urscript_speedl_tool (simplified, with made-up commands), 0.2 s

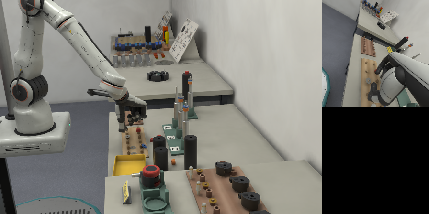R -157 642 1451, 1 100 3, 38 -4 93, 19, tips 24 38 155, 24 95 157, 9 61 105, -14 57 94, -31 55 84. Base. Camera 701, -1 35 94, 100 3 0

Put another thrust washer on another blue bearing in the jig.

speedl(in_tool([0.020, 0.012, 0.126, 0.00, 0.00, 0.00]), a=5)
rq_move(219)
set_thumb([0.000, 0.000, 0.000])
set_index([0.000, 0.000, 0.000])
set_middle([0.000, 0.000, 0.000])
set_ring([0.000, 0.000, 0.000])
set_little([0.000, 0.000, 0.000])
set_base([0.000, 0.000, 0.00])
